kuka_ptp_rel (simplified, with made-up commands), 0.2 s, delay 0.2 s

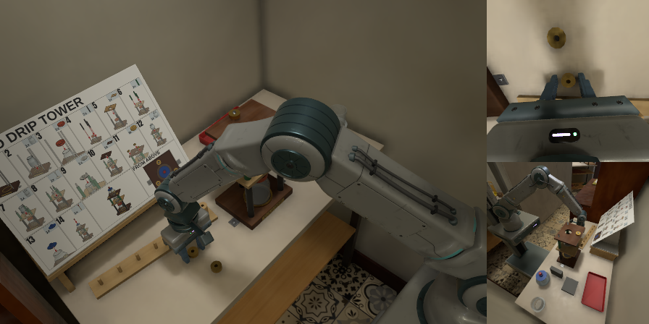R joints -27 52 -5 86 7 43 16, 595 236 14, -1 1 -100, -4 100 1, 40. Torso joints 433. Camera 88 473 844, 54 -46 -70, -69 -72 -7

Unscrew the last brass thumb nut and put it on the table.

PTP_REL {A1 -0.98, A2 -3.44, A3 -2.46, A4 0.22, A5 1.82, A6 3.39, A7 6.84}
